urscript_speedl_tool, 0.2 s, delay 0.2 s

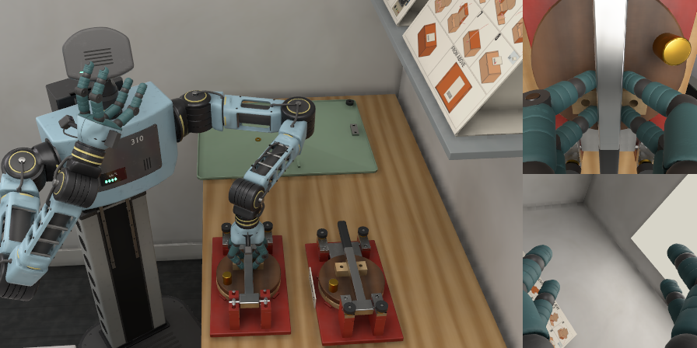R -278 602 1040, 36 -75 55, -42 -66 -63, 99, tips 19 -58 131, 19 58 131, -19 58 131, -19 -58 131. L -40 1192 1133, 0 100 0, -100 0 -4, 15, tips 18 15 130, 19 -16 131, -19 -16 130, -19 16 130. Base. Camera 1282, 0 63 78, 100 0 0

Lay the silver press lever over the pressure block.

speedl(in_tool([0.000, 0.000, 0.000, 0.00, 0.00, 0.00]), a=5) # right
rq_move(28) # right
set_thumb([0.000, 0.000, 0.000]) # right
set_index([0.000, 0.000, 0.000]) # right
set_middle([0.000, 0.000, 0.000]) # right
set_ring([0.000, 0.000, 0.000]) # right
speedl(in_tool([0.000, 0.000, 0.000, 0.00, 0.00, 0.00]), a=5) # left
rq_move(197) # left
set_thumb([0.000, 0.026, 0.001]) # left
set_index([0.000, -0.021, 0.001]) # left
set_middle([0.000, -0.022, 0.001]) # left
set_ring([0.000, 0.025, 0.001]) # left
set_base([0.000, 0.000, 0.00])
